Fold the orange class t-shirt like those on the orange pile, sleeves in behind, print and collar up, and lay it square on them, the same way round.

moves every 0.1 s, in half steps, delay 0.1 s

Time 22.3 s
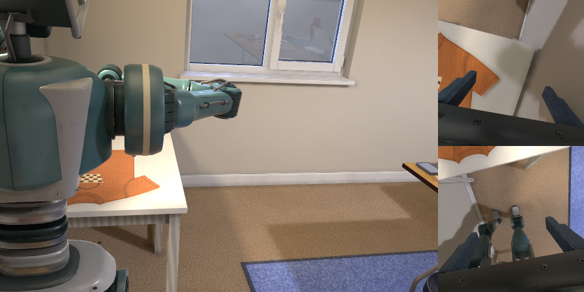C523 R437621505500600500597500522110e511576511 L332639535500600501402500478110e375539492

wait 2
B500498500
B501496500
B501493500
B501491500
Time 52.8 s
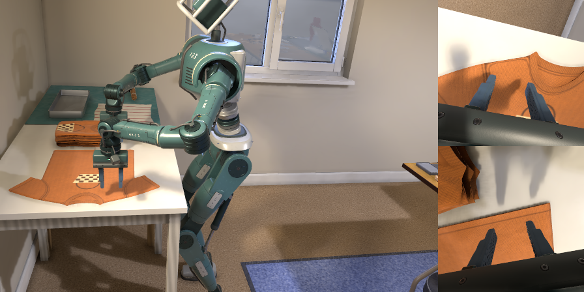C523 R402674652500600500598500521050e416617726 L422675558500600500402500480050e493613534

R499510502 L501510498
R501522503 L499520497
R503530504 L499524497
R503530504 L499522497
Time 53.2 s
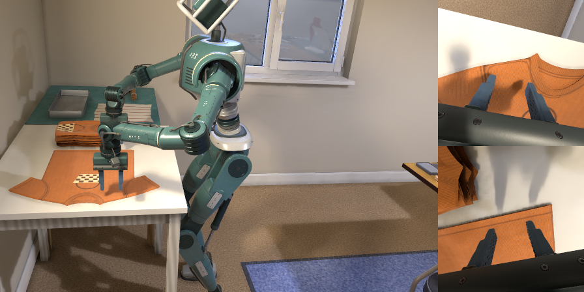C523 R403678653500600500598500521050e417618726 L422679557500600500402500480050e493614534

R503528504 L500522500
R503526504 L500522500
R502520501 L498516499
R500512500 L498510499
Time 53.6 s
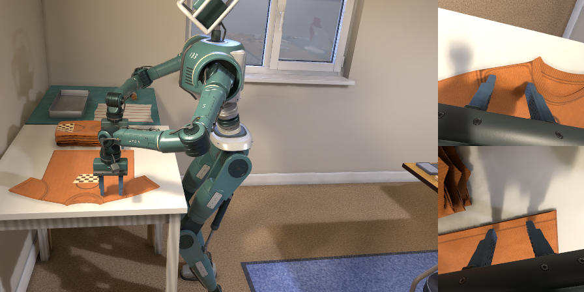C523 R403683653500600500598500521050e418620726 L422683557500600500402500480050e492616535

R500510500 L500508500
R500510500 L502510501
R500508500 L500510500
R500508500 L500508500
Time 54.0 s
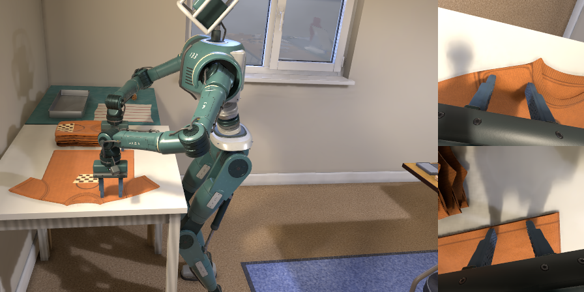C523 R403685653500600500598500521050e418621726 L422685557500600500402500480050e492616535

L500508500
hold
hold
R500502500500502500496 L500508500501500498495
hold
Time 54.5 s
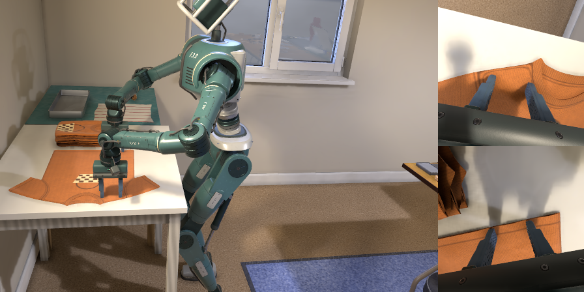C523 R403685653500600500598500521049e418621726 L422685557500600500402500480050e492617535

hold
hold
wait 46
R498502499500500500495 L503508499500500500496
hold
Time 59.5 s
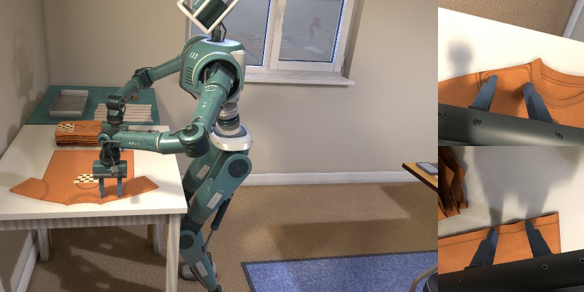C523 R403685653500600500598500520042e419621726 L421685557499600500402499480042e492617535

L503506499501500498500
hold
R500502500500500500495 L502506501501500498495
hold
